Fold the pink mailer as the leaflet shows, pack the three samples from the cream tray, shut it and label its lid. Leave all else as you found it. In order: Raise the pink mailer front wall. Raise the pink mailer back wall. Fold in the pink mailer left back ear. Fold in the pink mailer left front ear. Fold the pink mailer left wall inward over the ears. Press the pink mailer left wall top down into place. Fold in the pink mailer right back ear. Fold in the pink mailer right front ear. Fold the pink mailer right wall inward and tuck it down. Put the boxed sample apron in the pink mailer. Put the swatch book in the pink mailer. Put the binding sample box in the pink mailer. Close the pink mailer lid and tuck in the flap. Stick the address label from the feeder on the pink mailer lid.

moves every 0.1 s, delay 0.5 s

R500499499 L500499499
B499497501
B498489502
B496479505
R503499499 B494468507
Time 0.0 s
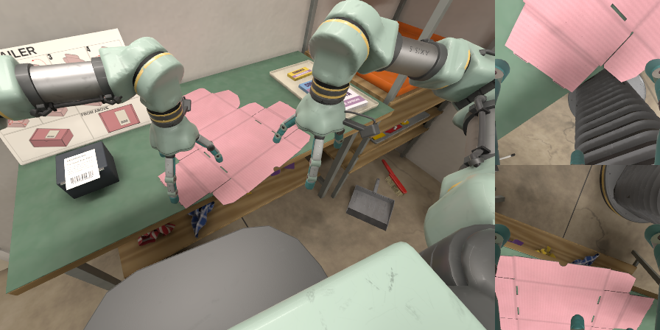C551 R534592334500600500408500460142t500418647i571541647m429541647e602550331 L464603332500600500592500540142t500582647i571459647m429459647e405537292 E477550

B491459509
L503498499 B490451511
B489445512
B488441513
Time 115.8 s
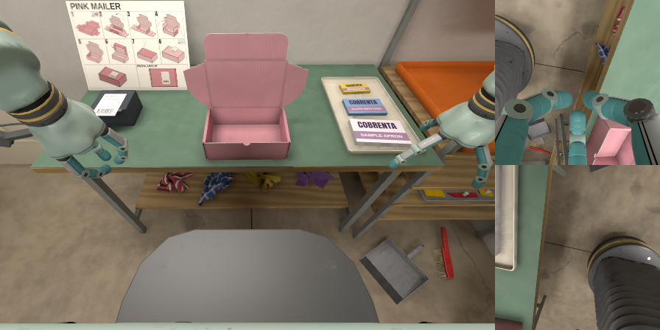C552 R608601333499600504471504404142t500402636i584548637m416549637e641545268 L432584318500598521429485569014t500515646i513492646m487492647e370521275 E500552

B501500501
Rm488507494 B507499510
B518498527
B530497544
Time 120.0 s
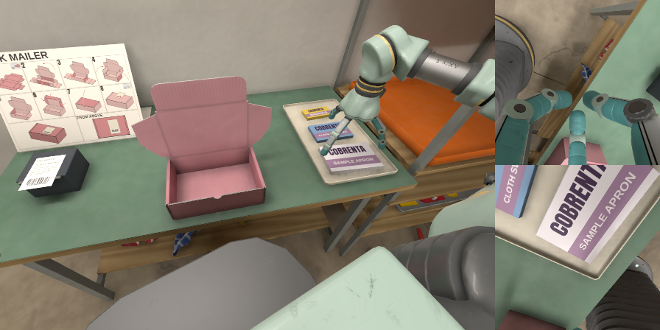C548 R573606371499600501517501401142t500404637i583548638m417548638e618550318 L400586275490598518405485528014t500515646i513492646m487492647e365522208 E472548

hold
hold
R500513498
R500527498
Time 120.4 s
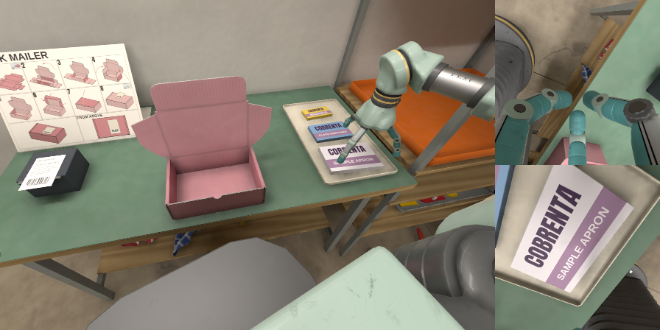C548 R583613370500600500515500401142t500404637i583548638m417548638e622553311 L400586275490598518405485528014t500515646i513492646m487492647e365522208 E472548

R500535498
R500532498
R500527498
R500522499
R500515499
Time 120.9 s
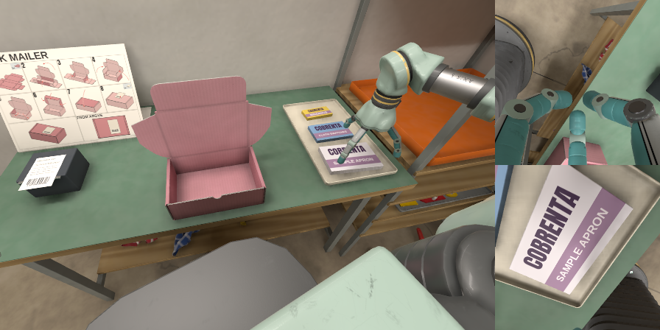C548 R584614370500600500515500401142t500404637i583548638m417548638e622553311 L400586275490598518405485528014t500515646i513492646m487492647e365522208 E472548

hold
hold
Rt500504503i497498503m504498503
Rt500512508i490494508m511494508
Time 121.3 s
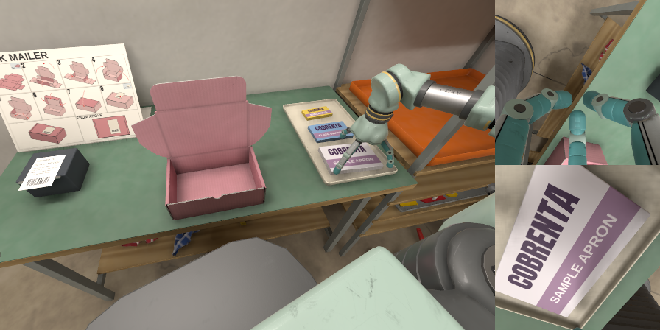C548 R584625370500600500515500401142t500404637i583548638m417548638e622554312 L400586275490598518405485528014t500515646i513492646m487492647e365522208 E472548

Rt500512508m511494508
Rt500511506i488493508m511494506
Rt500509503i485491507m510494503
Rt500495497i484491506m504497501
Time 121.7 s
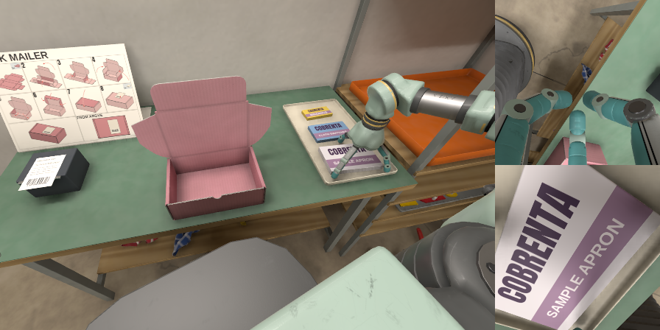C548 R584629370500600500515500401142t500404637i583548637m417548638e622554313 L400586275490598518405485528014t500515646i513492646m487492647e365522208 E472548

Ri485491506m497501499
Ri489493506
Ri492495505
Ri495496503
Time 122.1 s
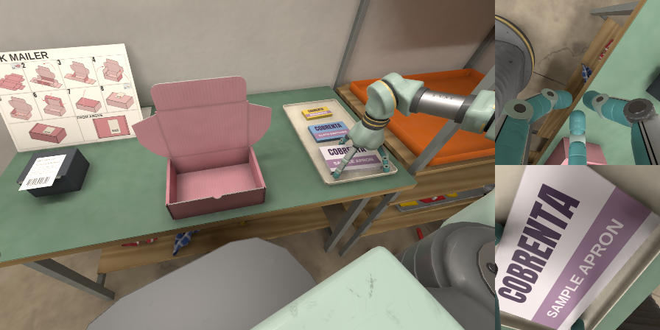C548 R584629370501600500515500401142t500415645i582547640m427542645e621554313 L400586275490598518405485528014t500515646i513492646m487492647e365522208 E472548

Rt500506503i495497502m506496503
Rt500510505i490494503m511494504
Rt500511505i488493503m513492505
Rm510494503
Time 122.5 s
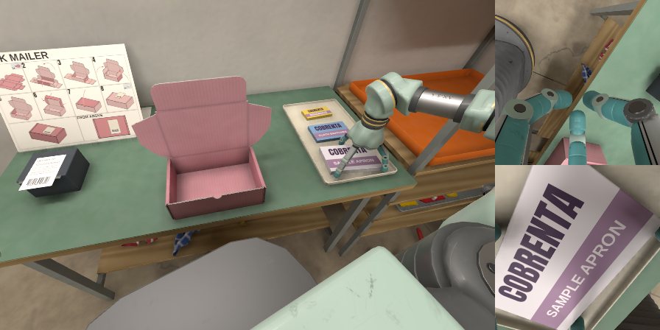C548 R584629370502600499515499401142t500411643i572542644m428542645e621554313 L400586275490598518405485528014t500515646i513492646m487492647e365522208 E472548

Rt500509503
Ri494494502
Rt500508503i494493502m505494502
Rt500507503
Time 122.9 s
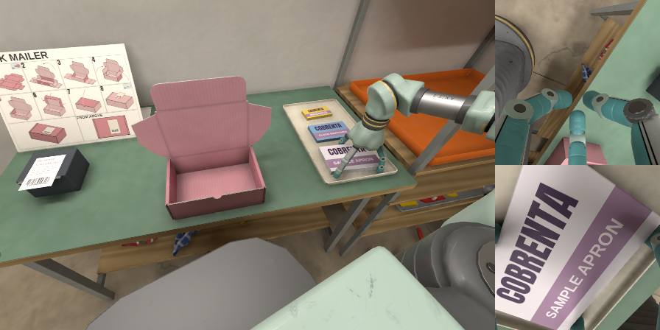C548 R584629370500600500515500401142t500414644i567539647m431540647e622554313 L400586275490598518405485528014t500515646i513492646m487492647e365522208 E472548

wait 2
R500487499i495492502m504493502
R499474499
R493460497
R484452494
R472450490500499500500
R461452486
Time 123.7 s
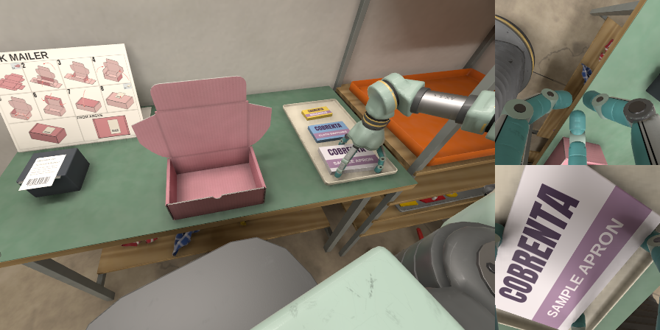C548 R584629370500600500515500401140t500415645i563538648m435539648e622554313 L400586275490598518405485528014t500515646i513492646m487492647e365522208 E472548

R450462478i497492501m503494501
R443473470500499500500
R438484462e483490521 Le500500501
R435492459500498500500
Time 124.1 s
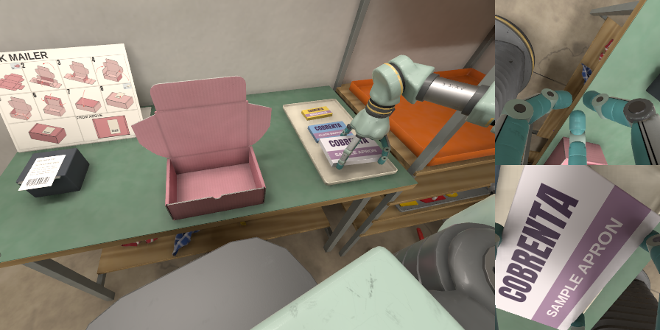C548 R581617369500600500515500401140t500415645i563537648m435538648e622553312 L400586275490598518405485528014t500515646i513492646m487492647e365522208 E472548

R433496461m501494501
R430498466
R427499473499499501500
R425499479499499501500
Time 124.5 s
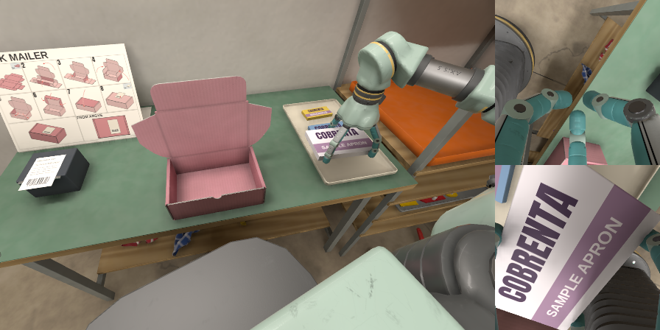C548 R565605362500600500516500401140t500414645i563536648m435538648e619551316 L400586275490598518405485528014t500515646i513492646m487492647e365522208 E472548

R424499483500498501500e435492545
R423498485e430492542
R423498485
R423498486500499501500
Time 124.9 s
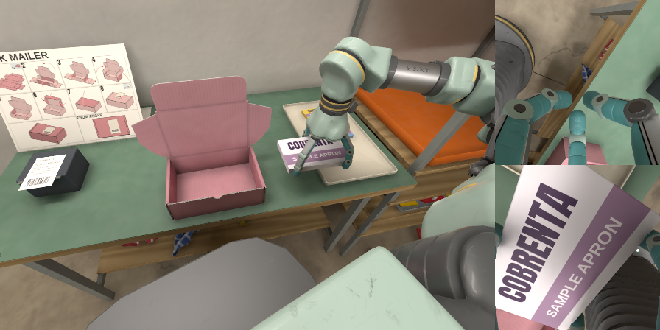C548 R542604350501600501518501402140t500414645i563536648m435538648e611548325 L400586275490598518405485528014t500515646i513492646m487492647e365522208 E472548

R423500488
R424501492500498501500
R430505495
R440508498
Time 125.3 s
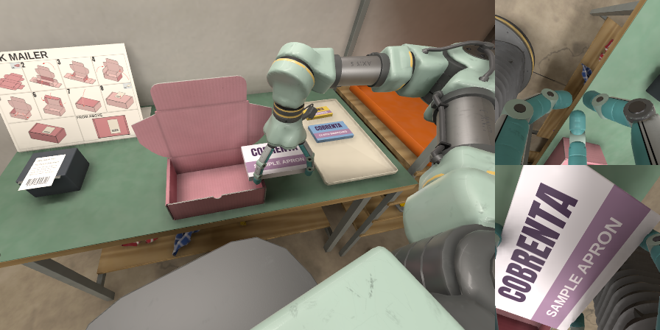C548 R517604344500600500520500402140t500414645i563536648m435538648e591545340 L400586275490598518405485528014t500515646i513492646m487492647e365522208 E472548

R461507499
R481504500
hold
hold
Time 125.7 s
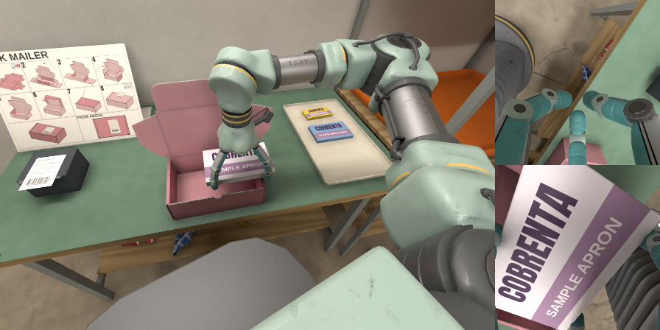C548 R492605341500600500521500402140t500414645i563536648m435538648e565545350 L400586275490598518405485528014t500515646i513492646m487492647e365522208 E472548

hold
hold
hold
hold
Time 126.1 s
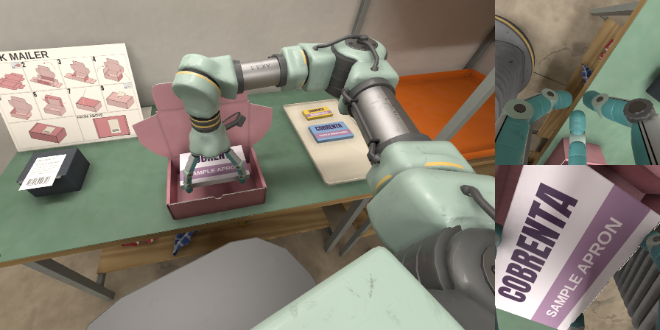C548 R479607341500600500521500402140t500414645i563536648m435538648e549546351 L400586275490598518405485528014t500515646i513492646m487492647e366522207 E472548

R502498500
hold
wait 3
R501512499
R501526499
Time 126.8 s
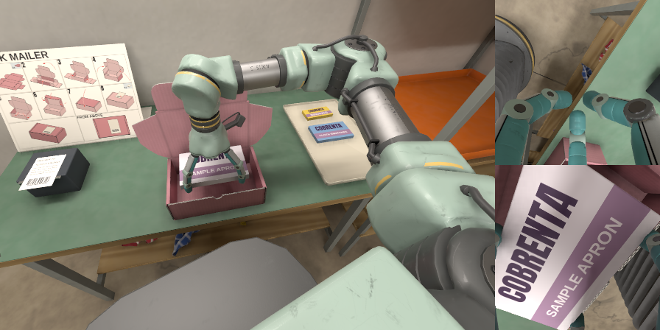C548 R479607341500600500521500402140t500414645i563536648m435538648e549546351 L400586275490598518405485528014t500515646i513492646m487492647e365522207 E472548

R501538499
R501541500
R501538500
R501534499
R501526499
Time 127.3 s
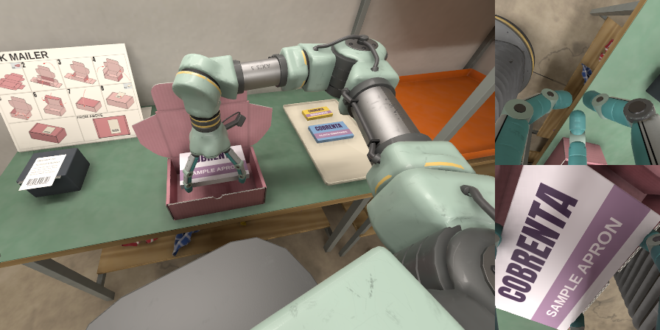C548 R479608341500600500521500402140t500414645i563536648m435538648e549547352 L400586275490598518405485528014t500515646i513492646m487492647e365522207 E472548

R501519499t501507503i497495502m501496501
R501510500500500500500t500502501i499498500m500499500
Rt500499500i501500500m499500500
R501500499t500498499i502501500m498501500
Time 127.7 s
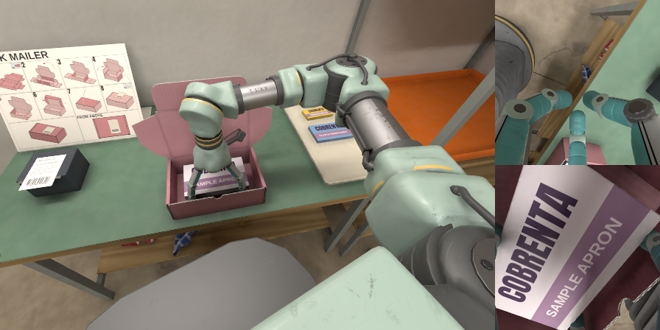C548 R479621341500600500521500402140t500414645i563536648m435538648e549555352 L400586275490598518405485528014t500515646i513492646m487492647e365522207 E472548

Rt500497498i503501500m497502500
Rt500497498i504502500m496502499
Ri508504497m494503497
Rt500502500i507504497
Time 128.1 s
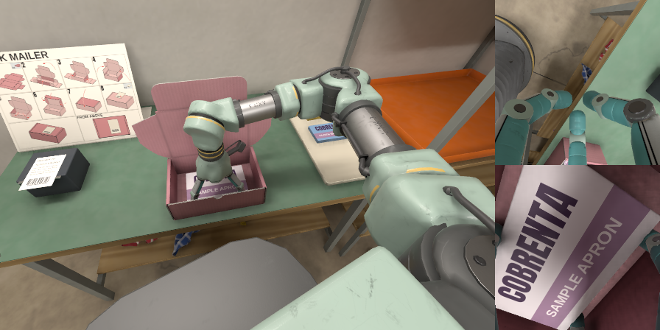C548 R479629341500600500522500402141t500414645i563537648m434538648e549560351 L400586275490598518405485528014t500515646i513492646m487492647e365522207 E472548

Rt500504502i506503498m496502498
Rt500504502i503502499
hold
Rt500502501
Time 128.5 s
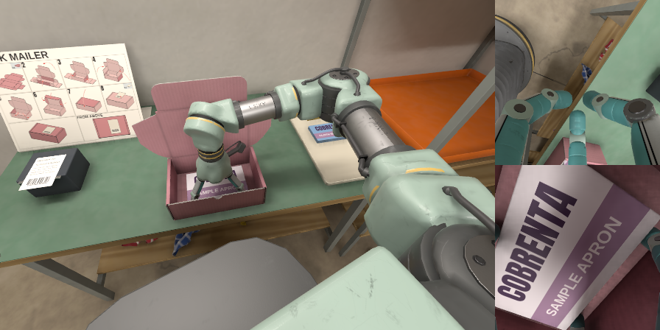C548 R479629341500600500522500402142t500410643i566538647m431540647e548560351 L400586275490598518405485528014t500515646i513492646m487492647e365522207 E472548

Rt500502501
hold
hold
hold
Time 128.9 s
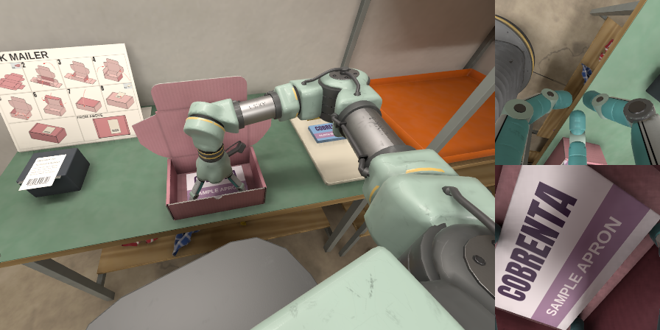C548 R479629341500600500522500402142t500412644i574543645m426542645e548560351 L400586275490598518405485528014t500515646i513492646m487492647e365522207 E472548

hold
R501481500
R501463500
R500448500
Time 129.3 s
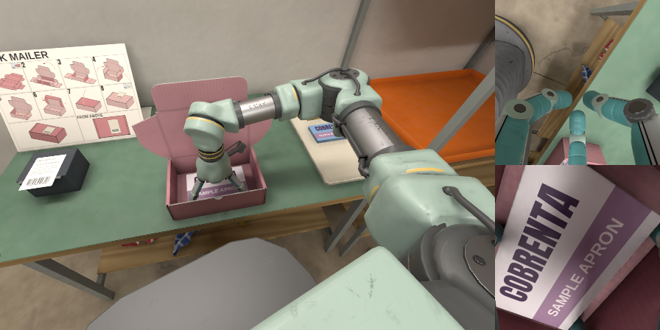C548 R479629341500600500522500402142t500414645i574543645m426543645e548560351 L400586275490598518405485528014t500515646i513492646m487492647e365522207 E472548

R503445499
R517449498
R534457498t500501501i499499501m501500501
R554471499
R567484502t500502501
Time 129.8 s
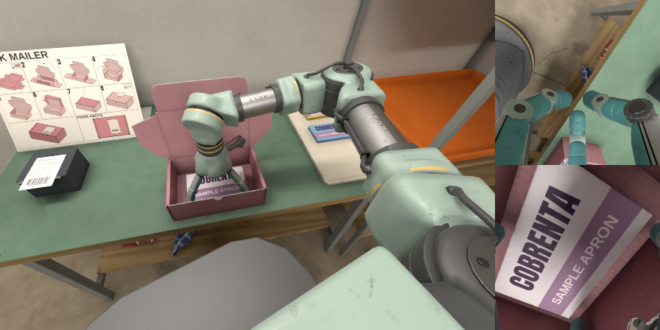C548 R479622341500600500521500402142t500414645i574543645m426543645e549557352 L400586275490598518405485528014t500515646i513492646m487492647e365522207 E472548

R576494505i499499501m502499501
R578498508t500503501i497498502m503498502
R578499510t500501501i498499501m502499501
R578499511t500501500i497499501m502498501
